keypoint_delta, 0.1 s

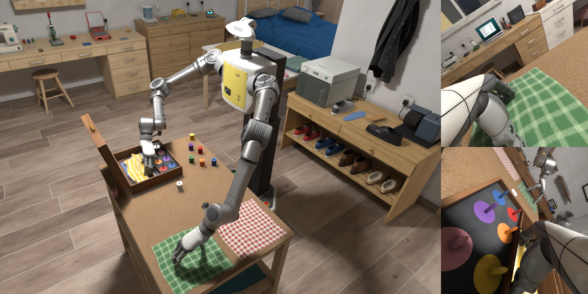R -373 1029 1202, -28 94 -20, 47 -5 -88, 102, tips 9 -10 133, 24 102 137, 7 112 135, -12 113 131. L -102 1034 690, -7 99 8, 85 1 52, 103, tips 9 8 134, 25 -110 135, 6 -111 135, -11 -111 131. Base. Camera 1054, 1 59 81, 100 -2 0

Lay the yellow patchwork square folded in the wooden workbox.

R500500500502500496497501504t500501500i501499500m500500500r500500500 L499506500496500498504499503t500500499i500500500m500500500r500500500 B500500500
